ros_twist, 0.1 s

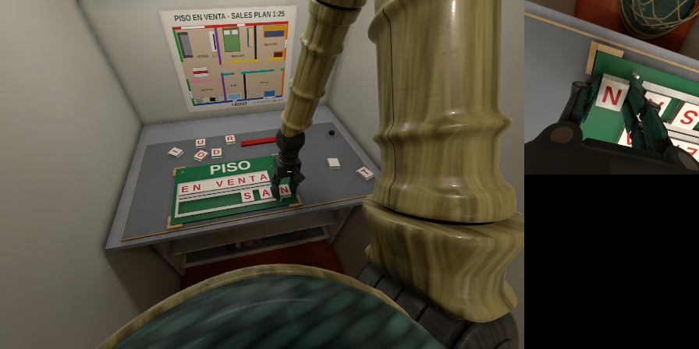R 519 -312 44, -1 -1 -100, 23 97 -1, 51. Head -25 48. Camera 121 -34 648, 61 -28 -74, -42 -91 0

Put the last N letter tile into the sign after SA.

twist: {linear: {x: -0.002, y: -0.002, z: 0.000}, angular: {x: -0.01, y: -0.03, z: 0.00}}
gripper: {position: 0.058}
head: {pan: 0.00, tilt: 0.00}
